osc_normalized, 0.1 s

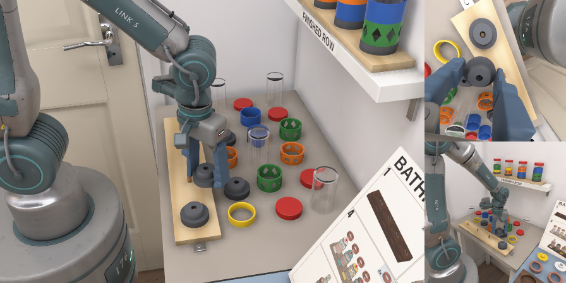R 338 77 77, -8 4 -100, -90 43 9, 57. Camera 509 -570 639, -16 79 -59, 99 16 -5

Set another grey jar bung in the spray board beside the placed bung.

[-0.077, 0.062, -0.009, -0.005, 0.001, -0.027, -0.13]
